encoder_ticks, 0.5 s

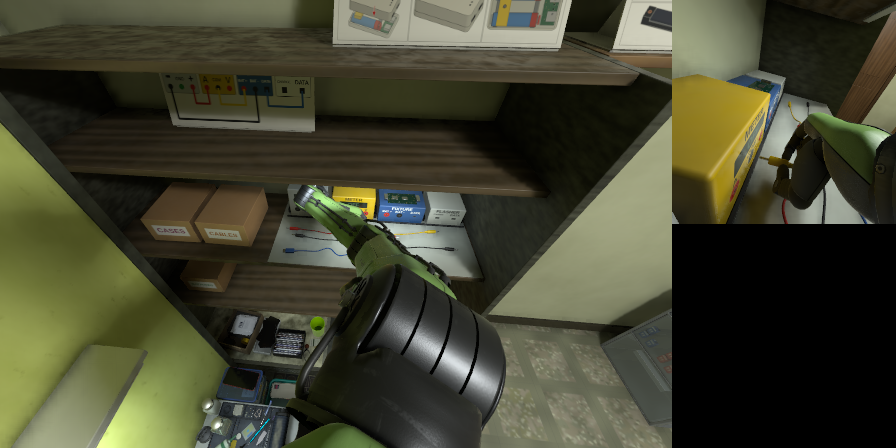R joints 20 47 56 -108 142, 323 -660 978, -3 -37 -93, -96 -25 13, 1, tips 18 34 107, 19 55 108, 6 45 64, -10 42 57. Torso joints 852. Base. Head -63 45. Camera 88 -73 1610, 32 -63 -71, -89 -46 0
2272,2577,2687,815,3663,1,18,34,107,19,55,108,6,45,64,-10,42,57,852,0,0,2048,1336,2561

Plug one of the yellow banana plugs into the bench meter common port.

2319,2583,2611,873,3640,0,18,37,105,20,51,105,6,45,65,-10,42,57,852,0,0,2048,1337,2561
